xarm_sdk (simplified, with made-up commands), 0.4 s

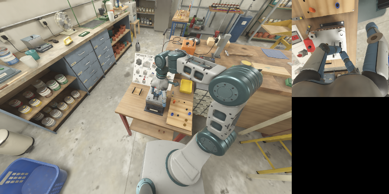R 447 160 222, -1 1 -100, -49 87 2, 3, tips 0 -11 157, 97 0 156, 0 11 157, -98 0 155. Base. Camera 14 176 747, 60 10 -80, 16 -99 0
arm.set_servo_cartesian([446.6, 160.3, 221.8, 179.1, -0.2, -151.0])
arm.set_gripper_position(15)
arm.move_thumb(0.0, -10.7, 156.6)
arm.move_index(97.4, 0.0, 155.6)
arm.move_middle(0.0, 11.2, 157.0)
arm.move_ring(-97.9, 0.0, 155.3)
base.move(0.0, 0.0, 0.0)

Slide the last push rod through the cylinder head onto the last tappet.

arm.set_servo_cartesian([446.4, 159.7, 211.8, 179.1, -0.2, -150.9])
arm.set_gripper_position(0)
arm.move_thumb(0.0, -3.3, 152.8)
arm.move_index(97.5, 0.0, 155.5)
arm.move_middle(0.0, 0.6, 151.4)
arm.move_ring(-97.5, 0.0, 155.5)
